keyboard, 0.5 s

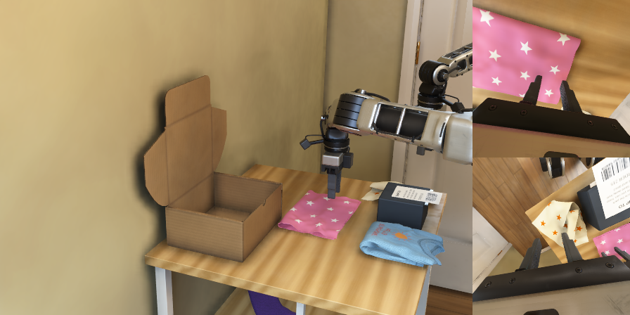R 517 507 1476, -1 100 0, -67 -1 -74, 41. L 268 619 1443, 1 100 -1, 41 0 91, 37. Base. Camera 652, 0 34 94, 100 0 0

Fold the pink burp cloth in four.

R> d3 s2 L> d1 f19 w3
